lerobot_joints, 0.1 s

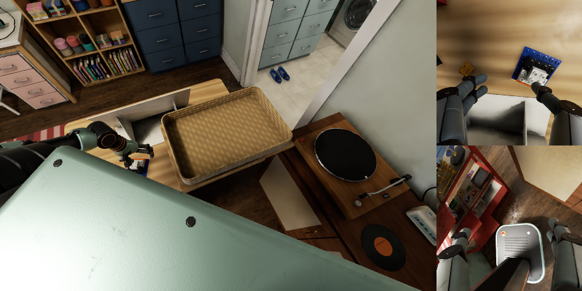R joints -42 2 81 69 -22 36, 170 -174 765, 48 34 -81, -1 -92 -39, 126, tips 0 -75 146, 12 74 147, -12 74 147. L joints -41 67 105 60 -46 -35, 297 465 940, 16 -9 -98, -63 76 -17, 74, tips 0 46 146, 12 -45 146, -12 -45 146. Torso joints 926. Base. Camera 111 26 1669, 44 17 -88, 37 -93 0
{"right_j1.pos": -41.8, "right_j2.pos": 2.4, "right_j3.pos": 81.5, "right_j4.pos": 69.2, "right_j5.pos": -22.0, "right_j6.pos": 36.4, "right_grip.pos": 100, "right_thumb_x.pos": 0.0, "right_thumb_y.pos": -74.9, "right_thumb_z.pos": 145.6, "right_index_x.pos": 11.5, "right_index_y.pos": 73.7, "right_index_z.pos": 146.7, "right_middle_x.pos": -11.5, "right_middle_y.pos": 73.7, "right_middle_z.pos": 146.7, "left_j1.pos": -41.2, "left_j2.pos": 67.0, "left_j3.pos": 105.1, "left_j4.pos": 59.5, "left_j5.pos": -45.7, "left_j6.pos": -35.3, "left_grip.pos": 59, "left_thumb_x.pos": 0.0, "left_thumb_y.pos": 46.4, "left_thumb_z.pos": 145.6, "left_index_x.pos": 11.5, "left_index_y.pos": -44.7, "left_index_z.pos": 146.3, "left_middle_x.pos": -11.5, "left_middle_y.pos": -45.0, "left_middle_z.pos": 146.4, "t1.pos": 925.7, "forward.pos": 0.0, "left.pos": 0.0, "turn_left.pos": 0.0}

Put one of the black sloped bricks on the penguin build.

{"right_j1.pos": -41.8, "right_j2.pos": 2.4, "right_j3.pos": 81.5, "right_j4.pos": 69.2, "right_j5.pos": -21.9, "right_j6.pos": 36.4, "right_grip.pos": 100, "right_thumb_x.pos": 0.0, "right_thumb_y.pos": -74.9, "right_thumb_z.pos": 145.6, "right_index_x.pos": 11.5, "right_index_y.pos": 73.6, "right_index_z.pos": 146.8, "right_middle_x.pos": -11.5, "right_middle_y.pos": 73.6, "right_middle_z.pos": 146.8, "left_j1.pos": -40.0, "left_j2.pos": 58.2, "left_j3.pos": 104.0, "left_j4.pos": 59.8, "left_j5.pos": -36.8, "left_j6.pos": -23.2, "left_grip.pos": 59, "left_thumb_x.pos": 0.0, "left_thumb_y.pos": 46.2, "left_thumb_z.pos": 145.9, "left_index_x.pos": 11.5, "left_index_y.pos": -45.2, "left_index_z.pos": 146.3, "left_middle_x.pos": -11.5, "left_middle_y.pos": -45.2, "left_middle_z.pos": 146.2, "t1.pos": 925.7, "forward.pos": 0.2, "left.pos": 0.0, "turn_left.pos": 0.0}
